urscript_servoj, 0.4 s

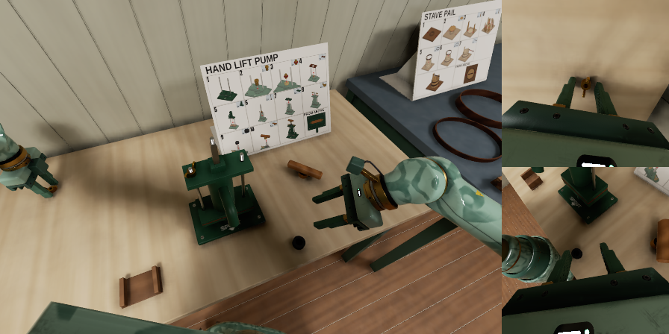R joints 43 49 -53 114 -115 74 -66, 406 -108 115, -2 67 -74, 100 3 0, 54. L joints 43 58 -29 38 -142 92 51, 412 668 16, -1 0 -100, 94 34 -1, 36. Torso joints 314. Base. Head 9 52. Camera 150 12 583, 61 10 -79, 16 -99 0
servoj([0.7585, 0.8485, -0.9306, 1.9826, -2.0149, 1.2998, -1.1594]) # right
rq_move(130) # right
servoj([0.7506, 1.0169, -0.5003, 0.6677, -2.4764, 1.6042, 0.8890]) # left
rq_move(172) # left
set_torso([0.314])
set_base([0.000, 0.000, 0.0000])
set_head([0.1578, 0.9077])

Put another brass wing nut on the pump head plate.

servoj([0.7526, 1.0153, -0.5013, 0.6651, -2.4783, 1.6021, 0.8890]) # left
rq_move(255) # left
set_base([0.000, 0.000, 0.0001])
